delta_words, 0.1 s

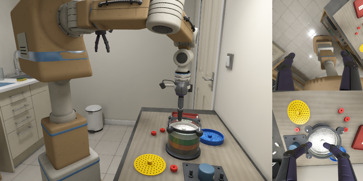R 176 280 653, -1 100 1, 25 -1 97, 30, tips 0 -24 146, 0 23 147. L -221 24 1124, 0 100 0, 67 0 -75, 126, tips 0 75 146, 0 -74 147. Base. Camera 467, 0 25 97, 100 2 0

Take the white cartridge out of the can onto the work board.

R right 19 down 5 away 12 tipaway 0 close 1t500500500i500500500 L right 0 B500500500
